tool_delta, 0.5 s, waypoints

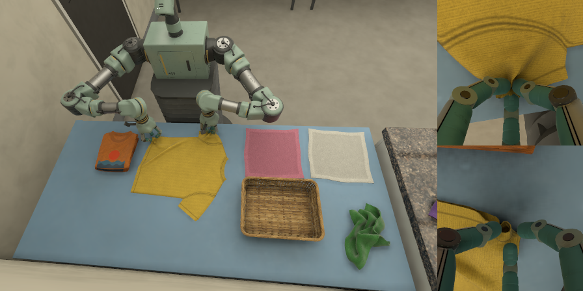R -411 1002 640, 0 100 0, 51 0 86, 21, tips 0 -20 145, 15 9 144, -15 9 145. L -107 1014 671, 0 100 0, -98 0 -22, 3, tips 0 12 146, 9 -3 146, -7 -2 146. Base. Camera 1835, -6 87 49, 100 7 0

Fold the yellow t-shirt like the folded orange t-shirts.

R500504515500500509507t500498501i503502502m496502502 L500500500500500500539t500469478i463519464m538520462 B500500500
